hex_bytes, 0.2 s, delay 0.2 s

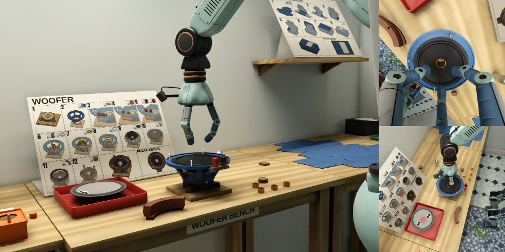R 14 172 1021, 0 100 0, 47 0 88, 43, tips 0 -32 146, 25 14 146, -25 14 146. Base. Camera 321, 0 14 99, 100 3 0

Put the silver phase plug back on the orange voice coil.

81198D7FE7FE8073F8B18800800800800800800800800800800800800
